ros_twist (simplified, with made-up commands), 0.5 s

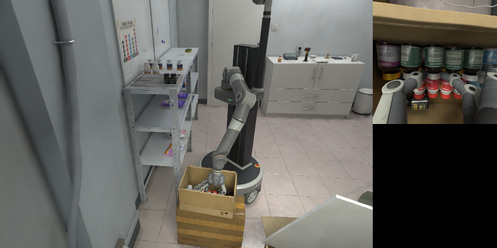R 530 337 465, 18 6 -98, 63 -77 7, 29, tips 0 -30 176, 30 122 159, 0 23 176, -30 125 157. Base. Camera 1326 1140 1577, -53 -72 -46, -80 60 -3

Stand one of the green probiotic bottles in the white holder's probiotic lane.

twist: {linear: {x: 0.002, y: -0.001, z: 0.000}, angular: {x: -0.01, y: 0.00, z: 0.00}}
gripper: {position: 0.041}
thumb: {thumb_x: 0.000, thumb_y: 0.000, thumb_z: 0.000}
index: {index_x: 0.000, index_y: 0.000, index_z: 0.000}
middle: {middle_x: 0.000, middle_y: 0.010, middle_z: 0.001}
ring: {ring_x: 0.000, ring_y: 0.000, ring_z: 0.000}
cmd_vel: {linear: {x: 0.000, y: 0.000}, angular: {z: 0.000}}
